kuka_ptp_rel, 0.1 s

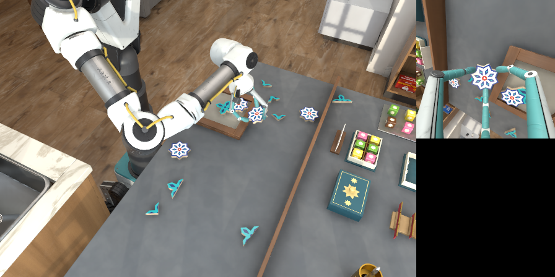R joints 55 23 -72 106 -137 84 87, 487 85 77, 34 20 -92, -92 26 -29, 60, tips 0 -34 199, 31 18 199, -35 20 199. Torso joints 481. Base. Camera 726 -734 967, -29 56 -78, 89 47 0

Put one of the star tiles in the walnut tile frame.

PTP_REL {A1 -0.57, A2 -0.39, A3 -0.45, A4 2.17, A5 0.99, A6 2.95, A7 2.20}
GRIP(45.7)
